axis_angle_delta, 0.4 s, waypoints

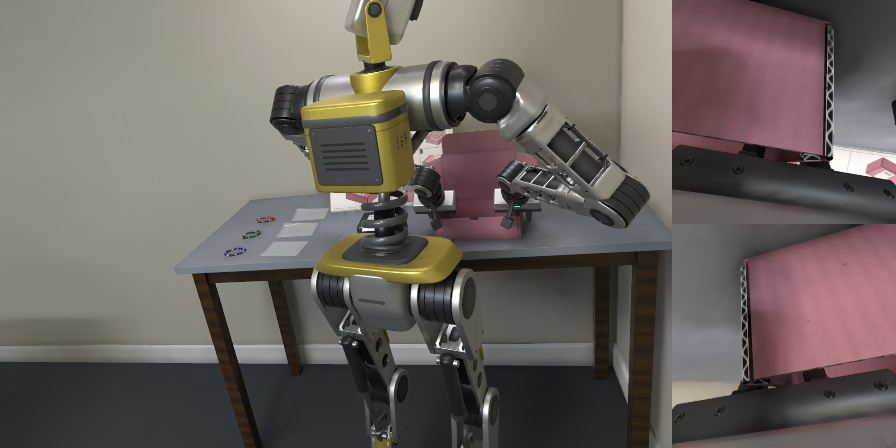R 427 -165 26, 65 10 -76, -15 99 0, 30. L 399 43 28, 66 11 -74, -15 99 1, 30. Base. Camera -883 -474 571, 77 53 -35, 50 -85 -17

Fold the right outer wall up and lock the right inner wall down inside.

right position: -2.6 -0.4 3.7; rotation: 0.34 -0.94 0.10 0.6; gripper: 3.6
left position: -3.0 -0.5 3.3; rotation: 0.39 -0.90 0.20 1.0; gripper: 7.0
base: 0.0 0.0 0.0
